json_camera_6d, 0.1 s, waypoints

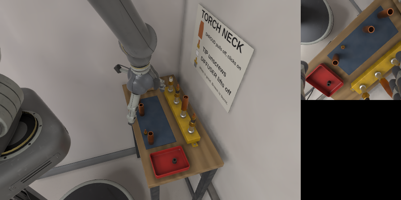R -23 6 734, 4 59 81, 49 -71 50, 152, tips 0 -93 176, 30 91 178, 0 90 178, -30 90 178. Base. Camera 1611, -3 -69 -73
{"arm": {"position": [-0.023, 0.006, 0.734], "rotation": [-0.868, -0.378, 0.321, 0.494, -0.713, 0.498], "gripper": 0.152, "thumb": [0.000, -0.093, 0.176], "index": [0.030, 0.091, 0.178], "middle": [0.000, 0.090, 0.178], "ring": [-0.030, 0.090, 0.178]}, "base": [0.000, 0.000, 0.000]}

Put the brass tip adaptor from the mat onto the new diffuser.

{"arm": {"position": [-0.027, 0.009, 0.731], "rotation": [-0.915, -0.288, 0.283, 0.403, -0.705, 0.584], "gripper": 0.152, "thumb": [0.000, -0.094, 0.176], "index": [0.030, 0.091, 0.178], "middle": [0.000, 0.090, 0.178], "ring": [-0.030, 0.091, 0.178]}, "base": [0.001, 0.000, 0.000]}
